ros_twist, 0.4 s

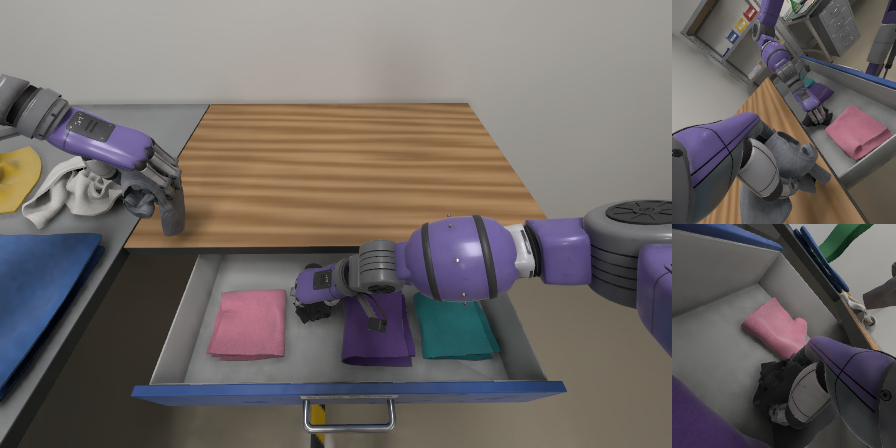R 428 41 683, 21 3 -98, 3 100 4, 29, tips 16 23 124, 21 68 126, 4 68 125, -13 63 122. L 510 300 931, 19 0 -98, 1 100 0, 27, tips 16 -26 124, 21 -68 125, 4 -68 125, -13 -64 122. Base. Head 0 50. Camera 183 0 1235, 64 0 -77, 0 -100 0

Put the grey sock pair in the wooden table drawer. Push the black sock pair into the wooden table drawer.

right_twist: {linear: {x: 0.022, y: 0.000, z: -0.007}, angular: {x: 0.00, y: 0.00, z: 0.00}}
right_gripper: {position: 0.028}
right_thumb: {thumb_x: 0.000, thumb_y: 0.000, thumb_z: 0.000}
right_index: {index_x: 0.000, index_y: 0.000, index_z: 0.000}
right_middle: {middle_x: 0.000, middle_y: 0.000, middle_z: 0.000}
right_ring: {ring_x: 0.000, ring_y: 0.000, ring_z: 0.000}
left_twist: {linear: {x: 0.000, y: 0.000, z: 0.000}, angular: {x: 0.00, y: 0.00, z: 0.00}}
left_gripper: {position: 0.026}
left_thumb: {thumb_x: 0.000, thumb_y: 0.000, thumb_z: 0.000}
left_index: {index_x: 0.000, index_y: 0.000, index_z: 0.000}
left_middle: {middle_x: 0.000, middle_y: 0.000, middle_z: 0.000}
left_ring: {ring_x: 0.000, ring_y: 0.000, ring_z: 0.000}
cmd_vel: {linear: {x: 0.000, y: 0.000}, angular: {z: 0.000}}
head: {pan: 0.00, tilt: 0.00}
